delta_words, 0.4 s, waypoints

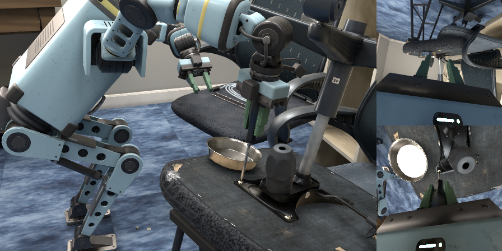R 152 418 841, -10 99 2, 56 7 -82, 26. L 57 520 1331, 29 50 -82, 94 0 34, 40. Camera 1227, 1 44 90, 100 -1 0

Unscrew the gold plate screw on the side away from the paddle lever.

R left 3 down 2 away 1 tipaway 6 ccw 54 tipright 1 close 26 L down 1 tipaway 0
